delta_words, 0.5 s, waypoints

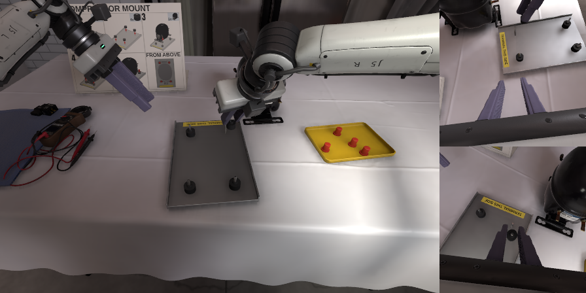R 29 320 445, -20 82 54, 94 0 35, 23. L -196 299 490, 54 84 4, 7 0 -100, 36. Base. Head 3 44. Camera 1168, 0 69 72, 100 0 0

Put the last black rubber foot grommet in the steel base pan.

R left 9 down 3 away 22 cw 2 close 2 L right 0 tipaway 0 B500500500
